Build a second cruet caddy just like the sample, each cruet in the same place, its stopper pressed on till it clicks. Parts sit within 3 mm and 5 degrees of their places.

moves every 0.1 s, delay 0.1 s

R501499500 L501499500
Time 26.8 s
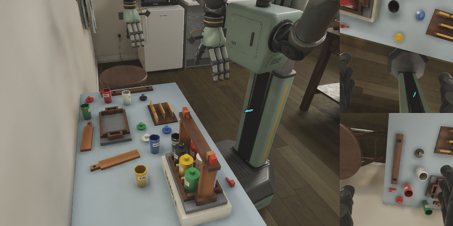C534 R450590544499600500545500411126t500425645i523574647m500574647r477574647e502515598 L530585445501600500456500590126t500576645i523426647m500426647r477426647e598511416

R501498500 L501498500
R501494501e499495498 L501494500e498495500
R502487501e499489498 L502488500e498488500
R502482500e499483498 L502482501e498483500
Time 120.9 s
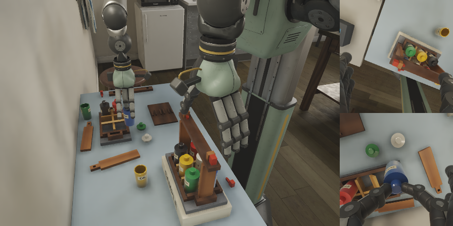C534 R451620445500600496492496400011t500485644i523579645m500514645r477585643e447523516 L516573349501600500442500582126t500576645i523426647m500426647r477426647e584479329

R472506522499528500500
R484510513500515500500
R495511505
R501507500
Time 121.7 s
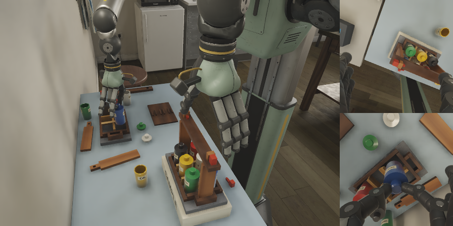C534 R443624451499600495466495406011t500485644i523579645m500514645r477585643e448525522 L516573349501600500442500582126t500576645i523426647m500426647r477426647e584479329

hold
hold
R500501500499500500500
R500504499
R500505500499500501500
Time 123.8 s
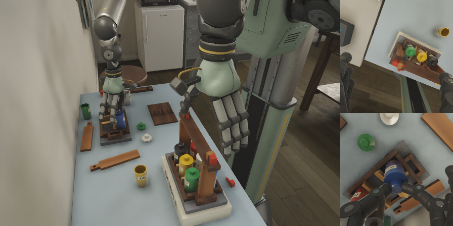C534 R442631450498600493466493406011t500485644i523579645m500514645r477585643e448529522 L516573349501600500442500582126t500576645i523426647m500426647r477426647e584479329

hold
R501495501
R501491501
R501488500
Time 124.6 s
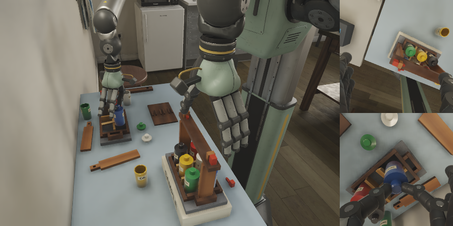C534 R442624451497600494466493406011t500485644i523579645m500514645r477585643e449526523 L516573349501600500442500582126t500576645i523426647m500426647r477426647e584479329

hold
hold
hold
R501501501500500499500
R501504501499500499500
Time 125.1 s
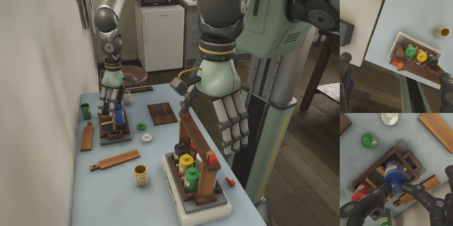C534 R443625451497600494466494406011t500485644i523579645m500514645r477585643e449526523 L516573349501600500442500582126t500576645i523426647m500426647r477426647e584479329

R501505500499500499500
R500505501
R501504501
R501505501
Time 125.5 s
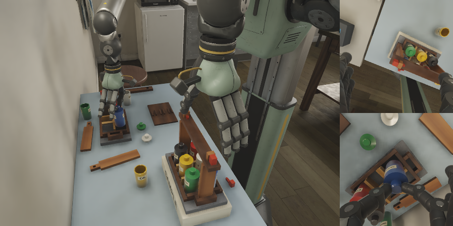C534 R442627451498600493466493406011t500485644i523579645m500514645r477585643e449528523 L516573349501600500442500582126t500576645i523426647m500426647r477426647e584479329

R501505500
R501505501
R501504501
R501504501
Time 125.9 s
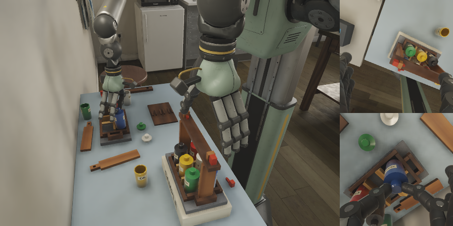C534 R442630451498600493466493406011t500485644i523579645m500514645r477585643e449529522 L516573349501600500442500582126t500576645i523426647m500426647r477426647e584479329

R501505501
R501505501
R501499501
hold
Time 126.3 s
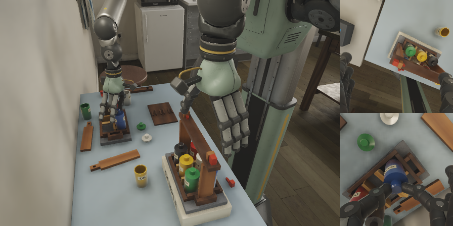C534 R443630451498600493466493406011t500485644i523579645m500514645r477585643e449530522 L516573349500600500442500582126t500576645i523426647m500426647r477426647e584479329

hold
hold
hold
hold
R501496500
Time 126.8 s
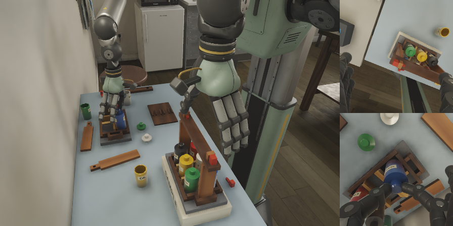C534 R442630451498600493466493406011t500485644i523579645m500514645r477585643e449530522 L516573349501600500442500582126t500576645i523426647m500426647r477426647e584479329

R501492500
R501488501
R501486501
R500488500501500502500
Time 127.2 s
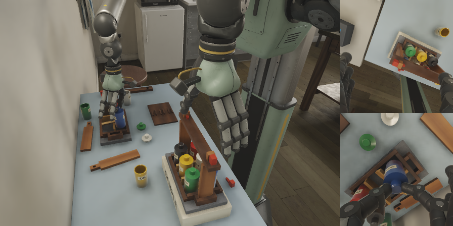C534 R443626451498600493466493406011t500485644i523579645m500514645r477585643e449528523 L516573349501600500442500582126t500576645i523426647m500426647r477426647e584479329

R500491500502500503500
R501495500501500503500
hold
hold
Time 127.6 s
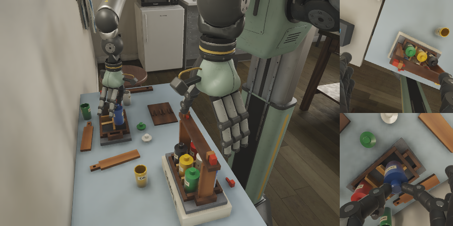C534 R442624450494600495466493406011t500485644i523579645m500514645r477585643e448527522 L516573349501600500442500582126t500576645i523426647m500426647r477426647e584479329

hold
R501500501500500499500
R502503501500500498500
R502504500499500498500
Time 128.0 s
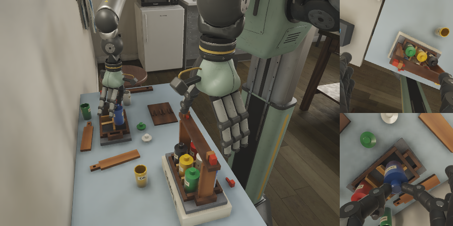C534 R442625451496600495466494406011t500485644i523579645m500514645r477585643e448527522 L516573349501600500442500582126t500576645i523426647m500426647r477426647e584479329

R502505500499500498500
R501505500
R501505501
R501504501
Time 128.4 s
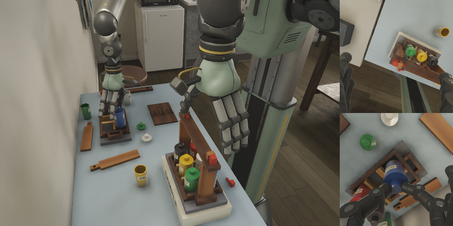C534 R443628450498600494466493406011t500485644i523579645m500514645r477585643e449529522 L516573349501600500442500582126t500576645i523426647m500426647r477426647e584479329

R501505501
R501505501
R501505501
R501504500
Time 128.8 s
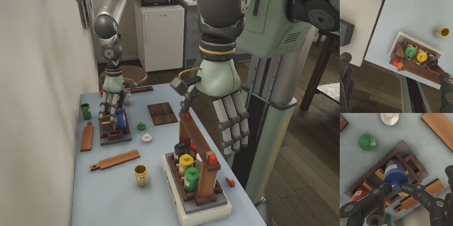C534 R443630451498600494466493406011t500485644i523579645m500514645r477585643e449530522 L516573349501600500442500582126t500576645i523426647m500426647r477426647e584479329

R501504500
R501505501
R501506501
R501506501
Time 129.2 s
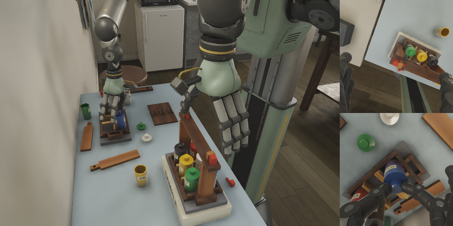C534 R443632450498600494466493406011t500485644i523579645m500514645r477585643e449531522 L516573349501600500442500582126t500576645i523426647m500426647r477426647e584479329

R501506501
R501506501
R501506501
hold
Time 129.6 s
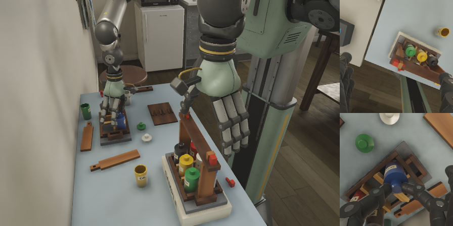C534 R443635450498600494466494406011t500485644i523579645m500514645r477585643e449532521 L516573349501600500442500582126t500576645i523426647m500426647r477426647e584479329

R501499501
R500499501
hold
hold
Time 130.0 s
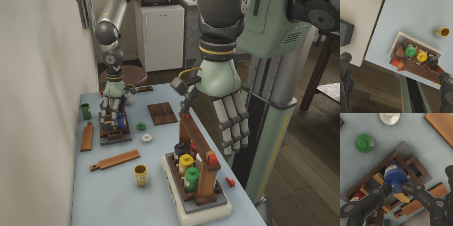C534 R443635450498600494466494406011t500485644i523579645m500514645r477585643e449532521 L516573349501600500442500582126t500576645i523426647m500426647r477426647e584479329

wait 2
Rt500518492i500499500m500472486
Rt500508497m500487495r500502499
Rt500499500i500501500m500499500r500501500
Ri500501500m500501500
Rt500499500
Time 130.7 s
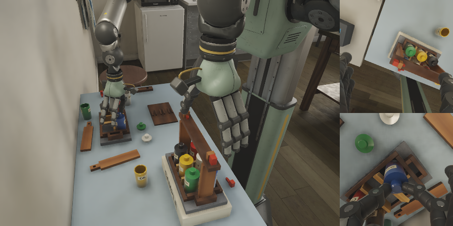C534 R443635450497600494466494406016t500483644i523580645m500516646r477585642e449532521 L516573349501600500442500582126t500576645i523426647m500426647r477426647e584479329

Rr500499500
Rt500498500i500503499m500501500r500501499
Rr500501500
Rt500498500i500502499r500500501
R501499501t500499500
Rr500501499
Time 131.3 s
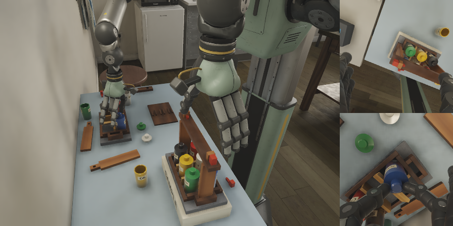C534 R443635451498600494466494406019t500481644i523582644m500517646r477585643e449532521 L516573349501600500442500582126t500576645i523426647m500426647r477426647e584479329

hold
hold
R502499499
R503498499t500500501i500520485m500499501r500518487
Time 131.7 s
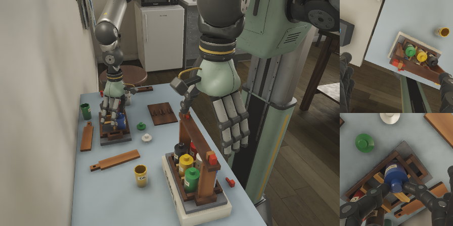C534 R443635450498600494466493406019t500481644i523583643m500517646r477583644e449532521 L516573349501600500442500582126t500576645i523426647m500426647r477426647e584479329

Rt500503501m500496501r500520485
R501499500m500495500
Rt500505500m500494499
Rt500501500m500497499
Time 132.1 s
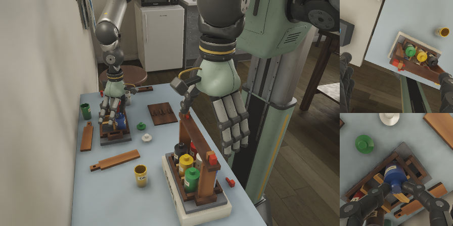C534 R443634450497600494466493406015t500483645i523602629m500515647r477597634e449532521 L516573349501600500442500582126t500576645i523426647m500426647r477426647e584479329

Rt500509496i500500501m500485494r500504497
Rt500517492i500497503m500473486r500501500
Rt500522489i500494505m500467481r500496503
Rt500521490i500494505m500468482r500493505
Rt500522489i500494505m500467481r500493505
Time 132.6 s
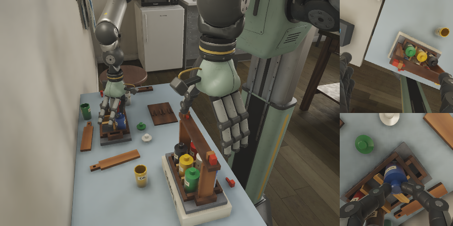C534 R443635450498600494466494406011t500485644i523598632m500513646r477595635e449532521 L516573349501600500442500582126t500576645i523426647m500426647r477426647e584479329

Ri500494505
Ri500493505r500499500
Ri500493504
Ri500493504
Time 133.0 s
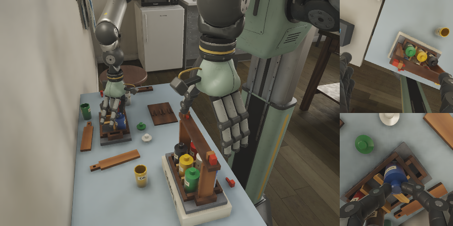C534 R443635450497600494466493406011t500485644i523591638m500514646r477586642e449532521 L516573349501600500442500582126t500576645i523426647m500426647r477426647e584479329

Ri500493504
Ri500493504
Ri500493504
hold
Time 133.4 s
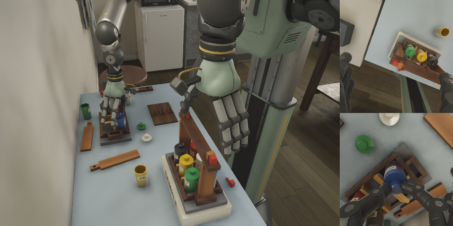C534 R443635450498600494466493406011t500485644i523583643m500514646r477584643e449532521 L516573349501600500442500582126t500576645i523426647m500426647r477426647e584479329

R501498501
hold
hold
hold
